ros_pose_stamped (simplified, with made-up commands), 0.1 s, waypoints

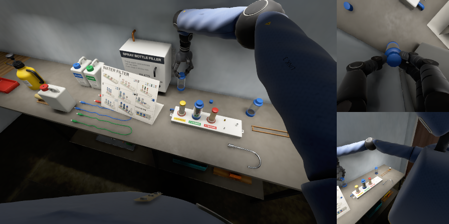R 959 160 181, 1 0 -100, -46 89 0, 28, tips 0 -25 176, 15 26 178, -15 26 178. Base. Camera 132 20 833, 58 17 -80, 28 -96 0
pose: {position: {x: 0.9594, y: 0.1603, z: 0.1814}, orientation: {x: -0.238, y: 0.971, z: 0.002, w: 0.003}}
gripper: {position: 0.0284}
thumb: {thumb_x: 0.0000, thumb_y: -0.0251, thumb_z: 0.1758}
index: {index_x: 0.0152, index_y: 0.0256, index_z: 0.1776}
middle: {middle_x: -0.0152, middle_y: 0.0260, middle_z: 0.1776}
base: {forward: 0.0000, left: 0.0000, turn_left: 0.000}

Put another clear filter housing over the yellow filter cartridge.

pose: {position: {x: 0.9421, y: 0.1557, z: 0.2084}, orientation: {x: -0.343, y: 0.939, z: 0.002, w: 0.001}}
gripper: {position: 0.0141}
thumb: {thumb_x: 0.0000, thumb_y: -0.0080, thumb_z: 0.1694}
index: {index_x: 0.0152, index_y: 0.0115, index_z: 0.1728}
middle: {middle_x: -0.0152, middle_y: 0.0114, middle_z: 0.1734}
